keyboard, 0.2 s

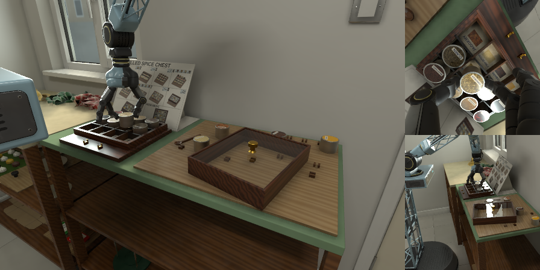R -296 279 852, -3 100 -2, -94 -4 -33, 48, tips 0 -37 175, 30 94 176, 0 34 178, -30 94 177. Base. Camera 381, 0 40 92, 100 0 0

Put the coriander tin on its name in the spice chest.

> f6 x15
